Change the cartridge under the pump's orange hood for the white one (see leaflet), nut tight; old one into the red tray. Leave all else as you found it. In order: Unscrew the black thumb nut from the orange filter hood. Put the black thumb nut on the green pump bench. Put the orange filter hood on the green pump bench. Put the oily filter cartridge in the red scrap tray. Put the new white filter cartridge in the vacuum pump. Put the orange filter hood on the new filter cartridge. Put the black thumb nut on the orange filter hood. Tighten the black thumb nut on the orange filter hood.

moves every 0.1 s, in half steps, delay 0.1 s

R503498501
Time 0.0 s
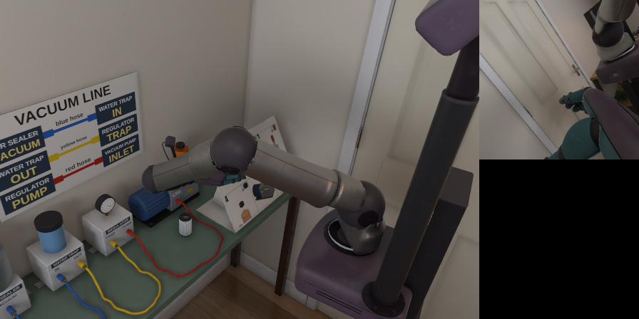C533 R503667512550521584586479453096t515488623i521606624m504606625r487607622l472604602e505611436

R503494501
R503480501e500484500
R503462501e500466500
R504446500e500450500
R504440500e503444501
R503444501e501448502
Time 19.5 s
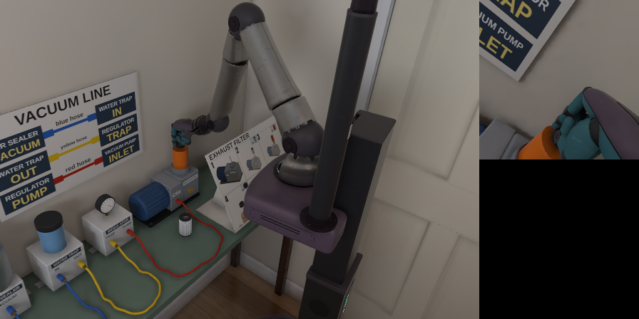C533 R455692570473594521425466557000t521544580i516554626m506544574r490540567l478539560e510569531

R548500492
R545500519i501494498
R534500541i500494498
R515500549i500498499
R494500544i499500500
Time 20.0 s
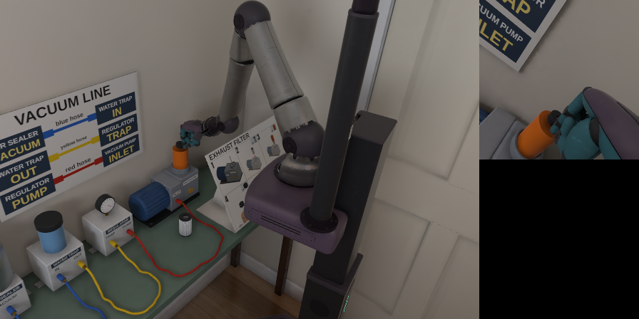C533 R463692573473594521426466557000t521544580i518543622m506544574r490540567l478539560e514568533

R480498534i499502501
R479498520i499506503
R484498509i498508503
Ri498507503
Ri499506502
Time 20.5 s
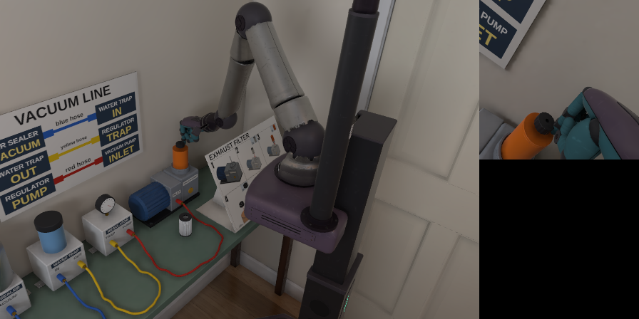C533 R461692579473594521426466558000t521544580i518545624m506544574r490540567l478539560e514569535

hold
R494498494i499506502
R483498493i499504501
R468498492
R464498481i499502500
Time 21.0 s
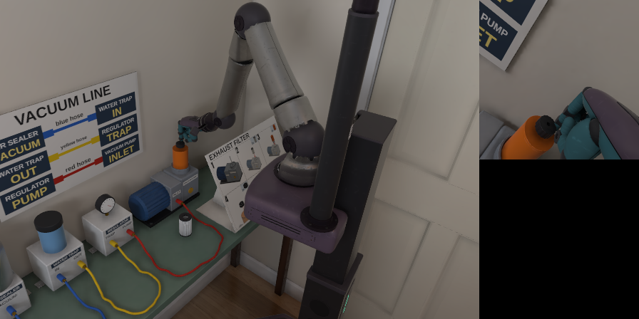C533 R458692578473594521426466557000t521544580i516552626m506544574r490540567l478539560e513570534

R471498468i500497499
R490498460
R508498457i500498500
R528500460i500498500
R542500468i500497499
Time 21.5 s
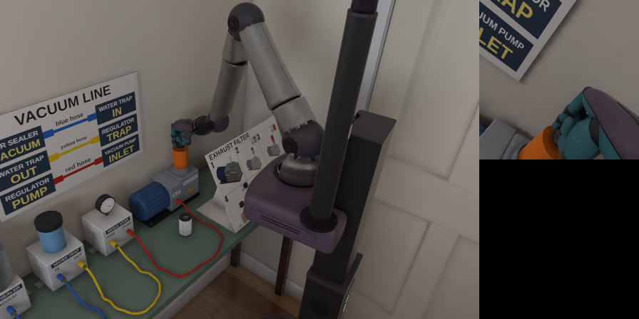C533 R455692570473594521425466557000t521544580i516556627m506544574r490540567l478539560e510569530

R546500493i501495499
R546500521i501493498
R531498540i501495498
R514500547
R494500542
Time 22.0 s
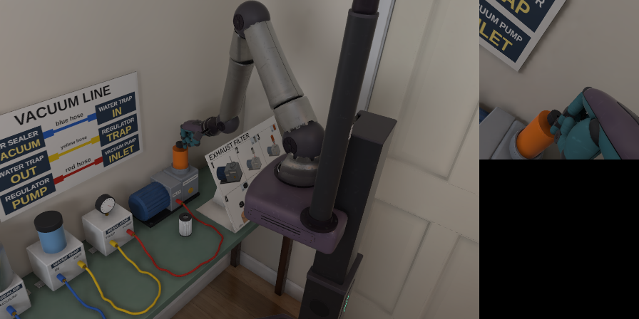C533 R463692573473594521425466557000t521544580i518542622m506544574r490540567l478539560e514568533

R478500535i499504502
R463498520i498507503
R455498504i498509504
R455498484i498508503
R464498463i499505502
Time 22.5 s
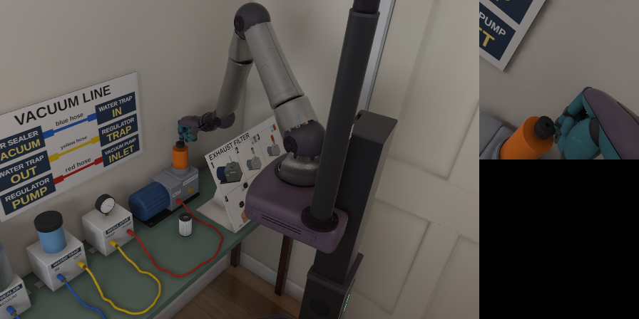C533 R457692578473594521426466557000t521544580i517549625m506544574r490540567l478539560e512570534

R486498453i500502500
R507498451
R527498458i500498499
R542500468i500498499
R546500493
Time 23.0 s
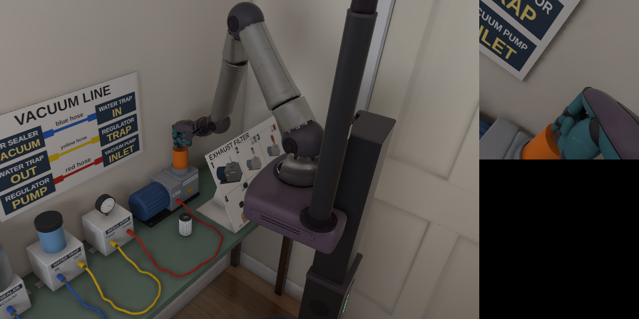C533 R457692568473594521425466557000t521544580i517547624m506544574r490540567l478539560e510568530

R543498520i499502500
R533496539i500502501
R523490542
R512474526i500502501
R502458504
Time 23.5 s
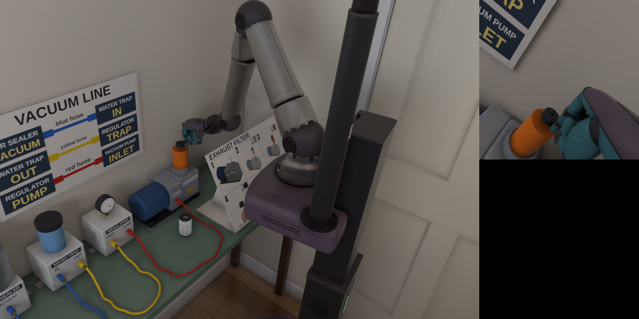C533 R464690575473594521426466557000t521544580i517548625m506544574r490540567l478539560e516567533

R493456479
R490468465
R490484469
hold
hold
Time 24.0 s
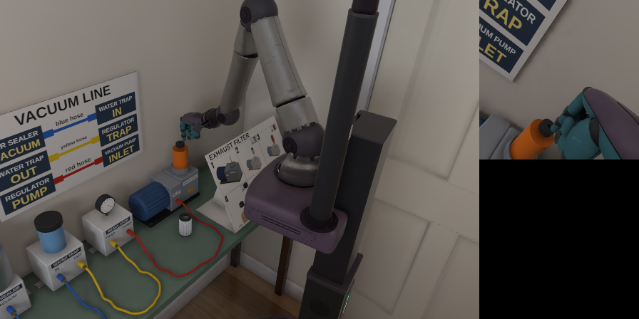C533 R462684570473594521425466557000t521544580i518548625m506544574r490540567l478539560e517562526

hold
hold
Rt500500508i499509502m500500504
Rt498491530i500528505m499504522
Rt496467543i501545503m499527543l501500500
Rt495449535i506546498m500552545
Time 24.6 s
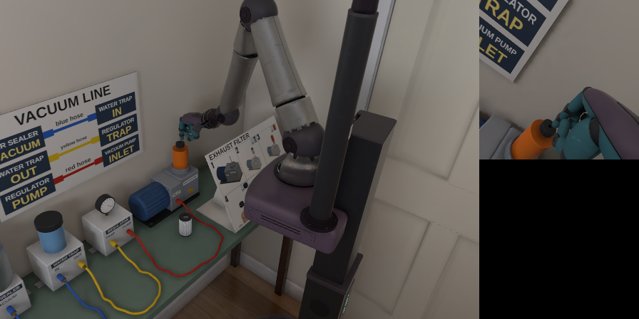C533 R462684570473594521425466557008t519537608i517573629m505547597r490540567l478539560e517562526

Rt497453516i505531496m501556529
Rt498470501i504518496
Ri503510497m501518500
Rl501500500
hold
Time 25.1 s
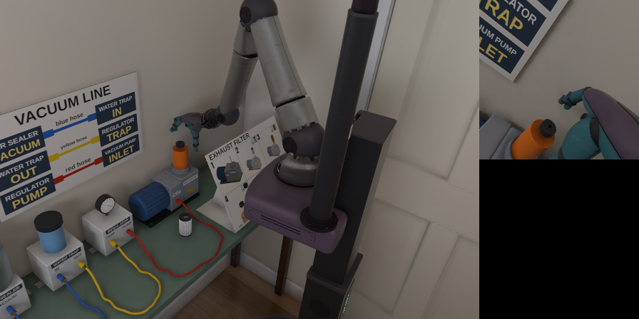C533 R462684570473594521425466557096t515489623i524606624m506605626r490540567l478539560e517562526

Rt500499500
Rm500501500
Rt500502501i500497501m500498500
R500498500499500498500
R497498499499500494500t500503501i500495501m500497500
R496498500499500489500t500503501i500498501m500499500
R494496501499500489500t500508502i500496501m500497500r500500499l500500499
R495496503499502489500t500503500i500498500l500500499
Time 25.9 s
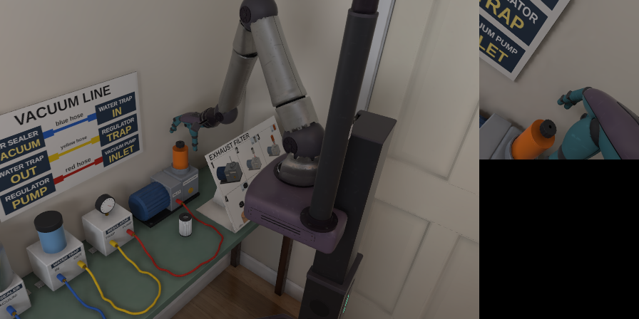C533 R462684570477595520424470558096t515491624i524602625m506603625r490540567l479539560e517561524

R495496503499502489500t500508502i499496501m500496501
R496498502498500488500t500521502i499492501m500489500r500500498l501501498
R494498501499500489500t500503499i500500498m500495500r500500501l501500501
R494498501499500489500t500497498i501499498m500496499r500500501
R494498501499500489500t500491498i501501497m500497500
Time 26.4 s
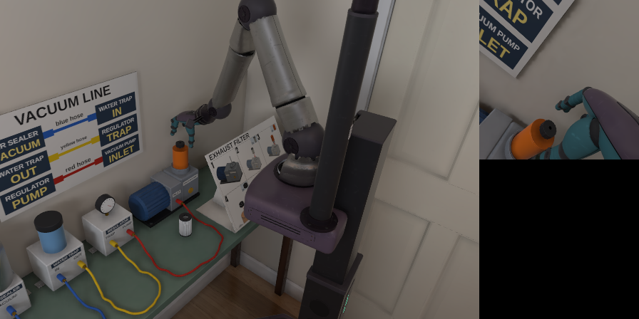C533 R460684571486597519422477558071t515506626i523592628m506594625r490540565l479539559e515560521

R496498502499500489500t500500499i500502499
R496496502499502489500i500497500m500495500
R496498502499502489500i500496500m500496500
R494498501498500488500t500504500i500497500m500495500
R495498503498500488500t500505500i500497500m500496500
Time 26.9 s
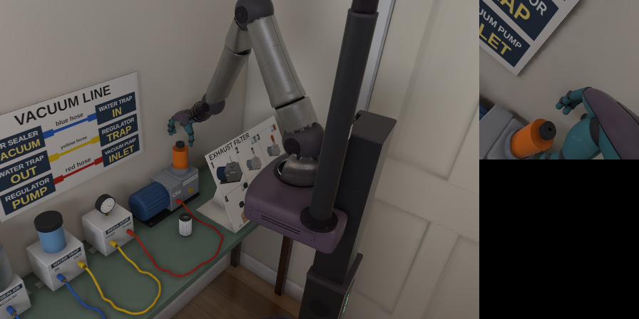C533 R459684571494598518421485559071t515503624i524589626m506589625r490540566l479539560e513559517

R494498501499500489500i500496500m500495500
R496496500499500489500t500504500i500497500m500496500
R496498500499500489500t500504500i500497500m500495500
R496498502499500489500t500504500i500496500m500496500
R495498503499500489500t500504500i500493500m500495500
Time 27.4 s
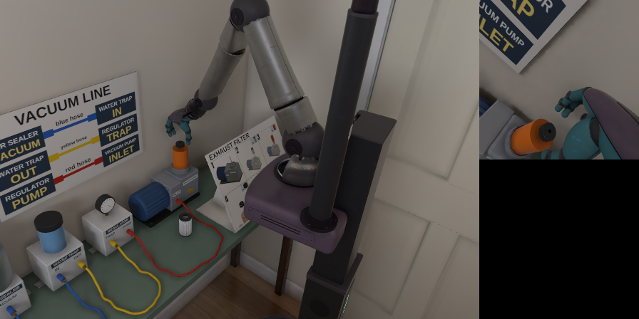C533 R458684572503599516420493559059t515510624i524586626m506582625r490540566l479539560e510559514

R495498503499500489500t500504500i500496500m500496500
R495498503499502489500t500504500i500496500
R498498501500502491500t500504500i500497500
R500498500t500511499i500493499m500494499r500500498l500501498
Rt500501500i500498500m501500500r500500499l500500499
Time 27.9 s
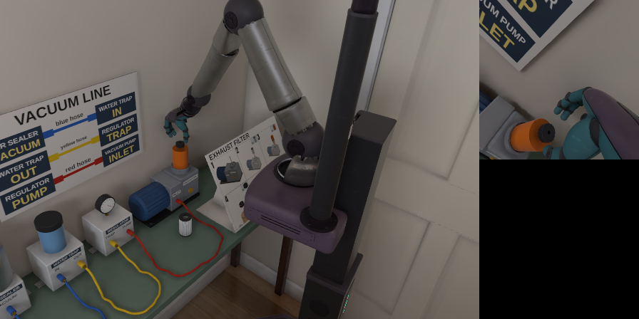C533 R456683572511598515420500560048t515515624i524578626m506577625r490540566l479539560e506560510

Rt500499500m500501500l500501500
Rt500496500i500502500r500500501l500500501
Rt500499500i500499500m499500500
R503506501t500505500i500497500m500497500r500500499
R504514503t500502500i500498500m500498500r501500500
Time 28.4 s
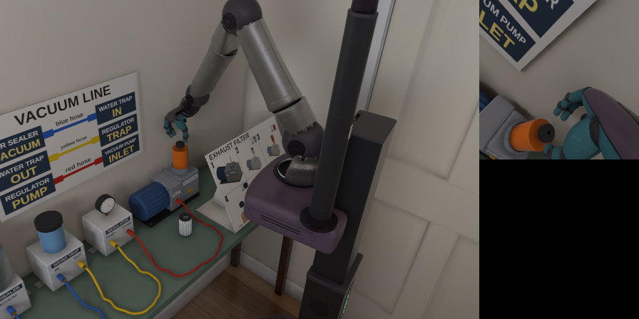C533 R456683572512598515420500560045t515517624i524576625m506577625r490540566l478539560e506560510

R506524503498498501500t500504500i500498500r501500500
R506528503t500501500i500498500m500498500r500500501
R507528505t500503500r499500500
R505526504501500502500t500501500i500497500
R504520503t500504500i500495500m500495500
